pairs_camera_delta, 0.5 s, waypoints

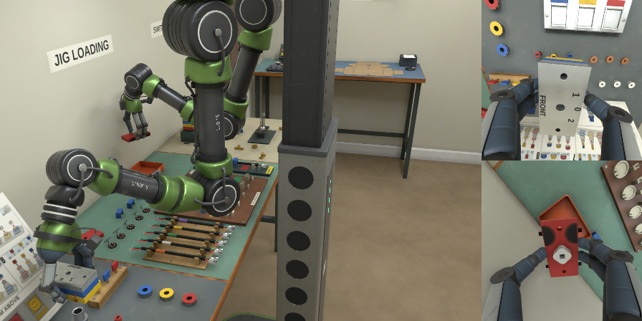R -392 -102 1610, 2 91 42, 70 29 -66, 42, tips 0 -30 145, 12 30 146, -12 30 146. L -334 246 845, 3 90 43, -31 42 -85, 42, tips 0 29 145, 12 -30 147, -12 -30 147. Base. Camera 743, -2 -91 -41

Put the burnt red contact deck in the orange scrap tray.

R: position x=+1 y=-1 z=+1 rotation rx=-0.1 ry=+0.0 rz=+0.1 grip=-15 thumb thumb_x=+0 thumb_y=+16 thumb_z=-4 index index_x=+0 index_y=-14 index_z=-4 middle middle_x=+0 middle_y=-14 middle_z=-4 | L: position x=+1 y=-2 z=+1 rotation rx=-0.1 ry=+0.0 rz=+0.1 grip=-14 thumb thumb_x=+0 thumb_y=-21 thumb_z=-7 index index_x=+0 index_y=+18 index_z=-5 middle middle_x=+0 middle_y=+18 middle_z=-4 | base forward=+4 left=+22 turn_left=+0.0
